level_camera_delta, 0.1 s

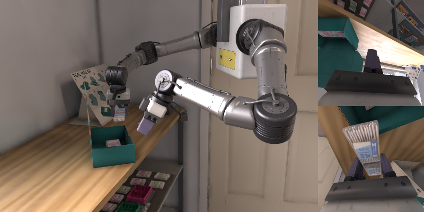R -179 362 1273, -1 98 21, -100 0 -7, 46. L -57 322 924, -50 87 -3, 5 -1 -100, 0. Base. Camera 483, -1 26 97, 100 2 0

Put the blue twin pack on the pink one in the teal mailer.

R499499444500492500489 L500500500500500500501 B500500500
